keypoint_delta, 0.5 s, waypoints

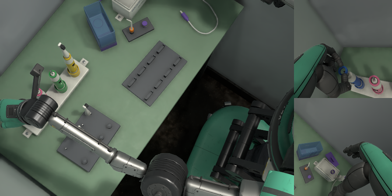R 30 955 615, 0 100 0, -91 0 42, 96, tips 15 -12 123, 21 106 124, 4 106 125, -13 107 122, -28 104 102. L -342 1119 266, -2 98 20, 100 2 0, 9, tips 18 -29 107, 18 -62 108, 7 -44 68, -10 -41 61, -22 -40 55. Base. Camera 1309, 1 97 26, 100 -2 0

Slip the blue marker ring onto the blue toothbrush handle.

R500500500 L500527500496501501505501501t500499500i500503499m500500501r500501500l500500501 B500500500
